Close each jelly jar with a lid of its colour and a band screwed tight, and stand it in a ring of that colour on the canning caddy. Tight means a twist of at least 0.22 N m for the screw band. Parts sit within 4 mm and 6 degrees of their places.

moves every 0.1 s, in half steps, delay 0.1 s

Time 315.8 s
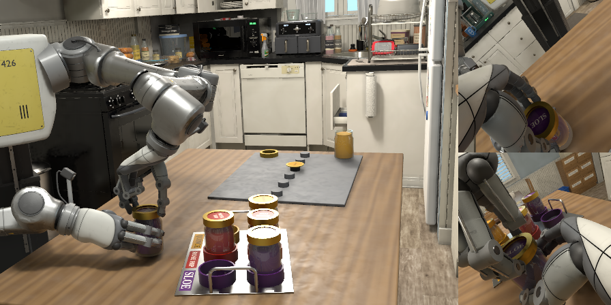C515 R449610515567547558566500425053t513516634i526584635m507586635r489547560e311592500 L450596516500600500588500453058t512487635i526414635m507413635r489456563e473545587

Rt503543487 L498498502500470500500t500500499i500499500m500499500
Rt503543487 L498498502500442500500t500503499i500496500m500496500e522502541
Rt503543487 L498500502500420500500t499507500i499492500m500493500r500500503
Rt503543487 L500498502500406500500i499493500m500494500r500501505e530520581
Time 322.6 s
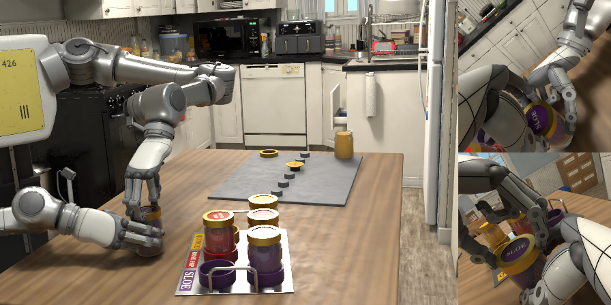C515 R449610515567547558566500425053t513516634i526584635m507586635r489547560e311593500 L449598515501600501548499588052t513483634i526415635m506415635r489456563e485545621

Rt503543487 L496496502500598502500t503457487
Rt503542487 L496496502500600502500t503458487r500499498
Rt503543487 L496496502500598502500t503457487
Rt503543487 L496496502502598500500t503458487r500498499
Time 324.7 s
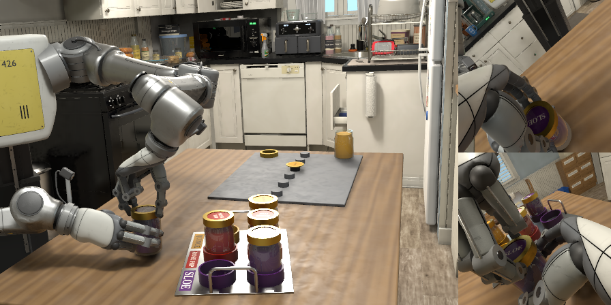C515 R447610512567547558565500424058t512512634i525585635m507586635r489547560e309592499 L450594516500600500591500459052t513483634i527415635m506415635r489453560e474542587

R452498464t499494499i500509500m500508500r500498504 L504422494500454498500t500462489i496520496e519464527
R452498464t499494500i500511500m500511500r500499505 L515414481500424500500t500463489e524458537
R457498466t499494500i500510500m500511500r500499506 L538416462500404500500t500463490
R467500475t500498500i500505500m500506500r500499506 L559426443500392502500t500462489
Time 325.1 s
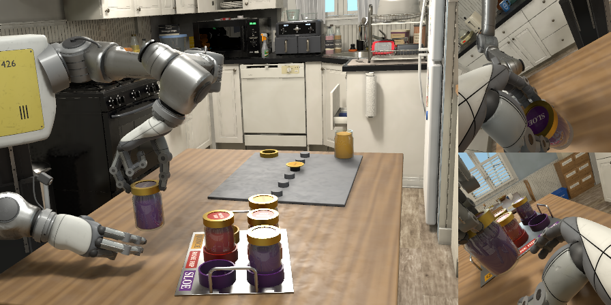C515 R438610505567547558566500424074t511506633i525596635m507596635r489546565e299588494 L454579511501600501600499507052t513483634i527415635m506415635r489453560e479534595

R483500487t500499500i500501500r500499505 L569440427498390502500t500461489
Rm500499500r500498504 L576456421498390500500t500462489e506468510
Rm500498500 L578470419498388498500t500461489i497521496
Rt500501500r500499502 L580484417496388498500t500461489
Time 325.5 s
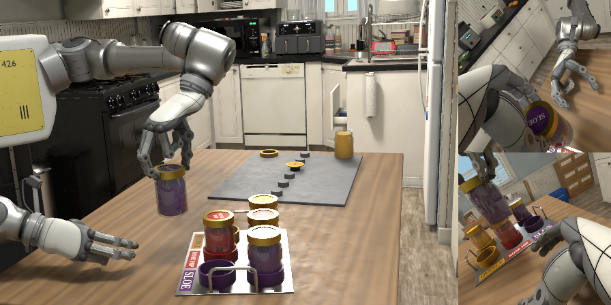C515 R436610503567547558566500425077t511504633i525597635m507598635r489543570e297587493 L470570495499600502563499578052t513483634i527415635m506415635r489453560e481527598

Rr500500501 L578504417496390498500t500461489
L567530427496392498500t500462489
L546560448496396496500t500462489
L525572471496410496500t500462489
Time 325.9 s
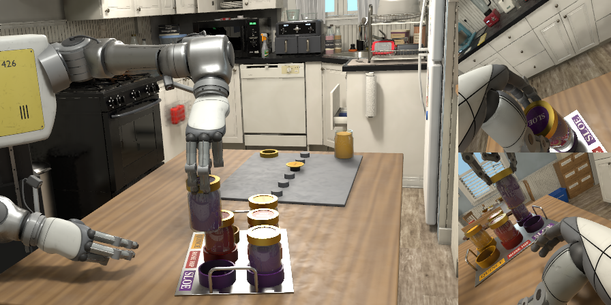C515 R436610503567547558566500425076t511505633i525597635m507597635r489543571e297587493 L485577480499600502488498599052t513483634i527415635m506415635r489453560e479528593

L506562490496434496500t500462489
L500542500498460496500t500462489
L496522502498482498500t500462489
L496508502t500462489
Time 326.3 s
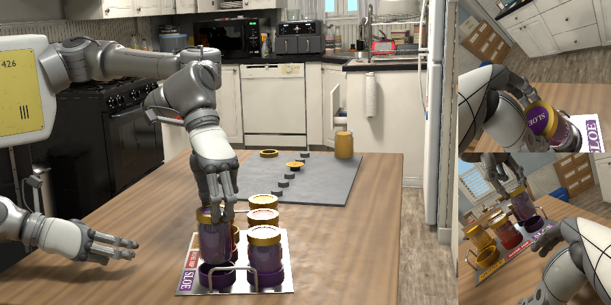C515 R436610503567547558566500425076t511505633i525597635m507597635r489543571e297587493 L486587478500600500455500590052t513483634i527415635m506415635r489453560e477535591

Lt500462489
Lt500462489
L498496502t500462489
Lt500462489
L498500502t500462489
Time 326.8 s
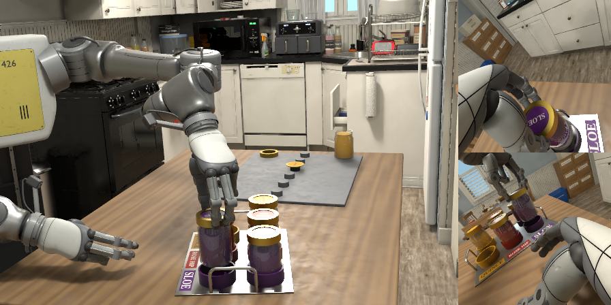C515 R436610503567547558566500425076t511505633i525597635m507597635r489543571e297587493 L486588478500600500455500590052t513483634i527415635m506415635r489453560e477535591

L498512504t500462489e496506494
L498522506t500462489m501519494e496512492
L498524504t500462489e496512496
L498524502t500462489
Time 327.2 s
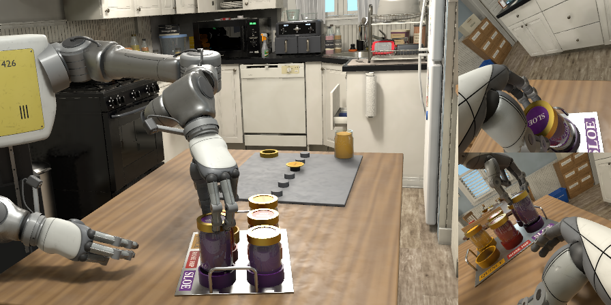C515 R436610503567547558566500425076t511505633i525597635m507597635r489543571e297587493 L486592478500600500456500590052t513483634i527415635m507415635r489453560e477537591

L498522502t500462489
L496520502t499476495i497513498m500512497
L496510502t500496500i499502500m500502500
L498500502t500501500i500499500m500499500
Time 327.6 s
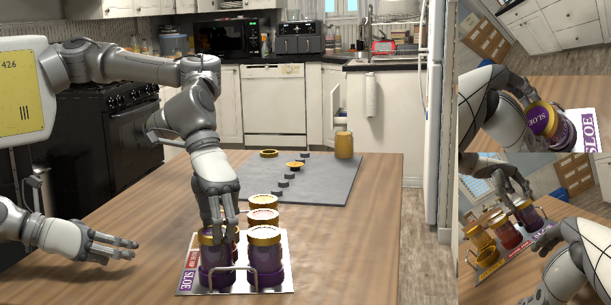C515 R436610503567547558566500425076t511505633i525597635m507597635r489543571e297587493 L486597478500600500456500590053t513484634i527415635m507415635r489453560e477540591

hold
Lt500499500i500499500m500499500
Lt500500499i500499500m500499500
Lt500503500i500496500m500496500
Lt499507500i499492500m500492500r500502504
Lt499508500i499491500m500491500r500503507
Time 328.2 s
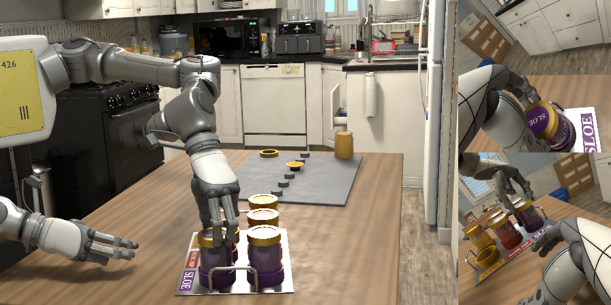C515 R436610503567547558566500425076t511505633i525597635m507597635r489543571e297587493 L486597478500600500456500590061t512488634i527411636m507411636r489453560e477540591

Lt499504500i499495500m500495500r500502508
L498490502i499500500m500499500r500501506
L498466502500498500500t500499500m500502500r500500504
L501448514500490500500t501496500m500503500r500501503
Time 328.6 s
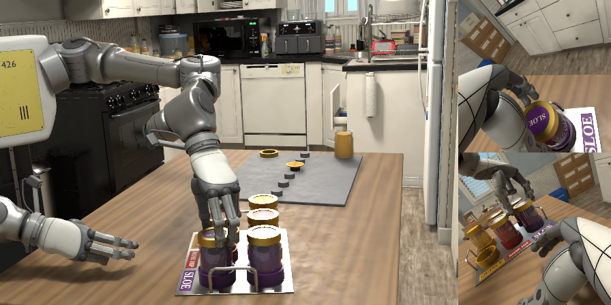C515 R436610503567547558566500425076t511505633i525597635m507597635r489543571e297587493 L486596478500600500455500589073t511493634i526405636m507405636r489456569e477538591

L510448544500476500500t500499500i500499500m500500499
L523462577500464500500t500490500i500504500m500504499r499500500
L532478601500458500500t500499500i500499500m500501500r500500501
L537490614500454500500t500499500i500503500m500503500e527488575
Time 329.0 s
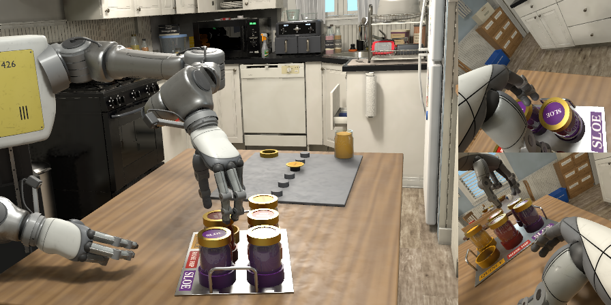C515 R436610503567547558566500425076t511505633i525597635m507597635r489543571e297587493 L490586490500600499438501579065t512488634i526407636m507408635r489457571e482535603

L539500620502452500500r500500501e523488579
L537502620502454500500e519488577
L537504620502454500500
L537506618502452500500
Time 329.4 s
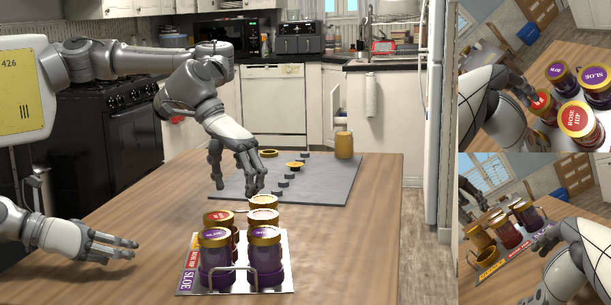C515 R436610503567547558566500425076t511505633i525597635m507597635r489543571e297587493 L498586515501600498415502553064t512489634i526409636m507409635r489457572e487532622

L537506620502452500500
L537506618502454500500
L539506618502454500500
L537508620502452500500e499478566
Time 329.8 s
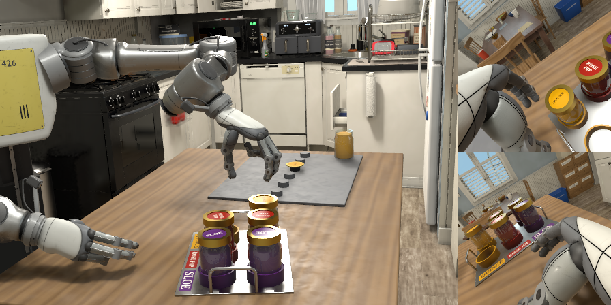C515 R436610503567547558566500425076t511505633i525597635m507597635r489543571e297587493 L506587540501600499402502521064t512489634i526409636m507409635r489457572e487530639

L537508620502452500500
L537508618502454500500
L537510618502454500500
L537510618502452500500
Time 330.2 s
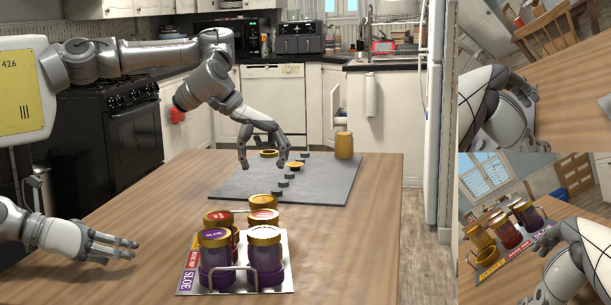C515 R436610503567547558566500425076t511505633i525597635m507597635r489543571e297587493 L515589566502600499401502486064t512489634i526409636m507409635r489457572e485524654

L537510620502452500500
L537510620502452500500
L537508618502454500500
L537508616502454500500
